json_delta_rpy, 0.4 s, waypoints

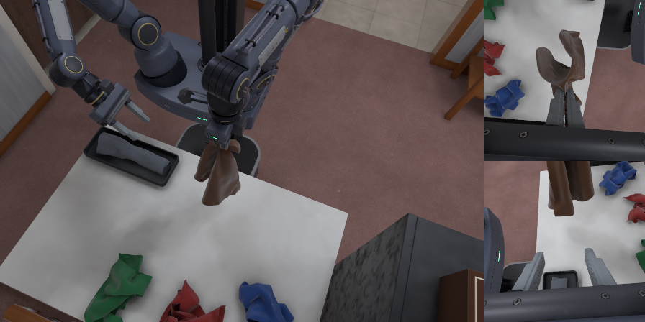R 391 -24 1123, 1 71 -70, 100 0 0, 55. L 402 240 1228, 0 0 -100, -100 0 0, 2. Base. Camera 799 403 1940, -45 -13 -88, -36 93 5

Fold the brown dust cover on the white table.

{"right": {"position": {"x": 4.3, "y": -11.6, "z": -46.0}, "rotation": {"roll": 16.7, "pitch": -0.2, "yaw": 0.0}}, "left": {"position": {"x": 4.3, "y": -23.7, "z": 13.5}, "rotation": {"roll": -0.1, "pitch": 0.0, "yaw": 0.0}, "grip": 0.00}, "base": {"forward": 0.0, "left": 0.1, "turn_left": 0.0}}
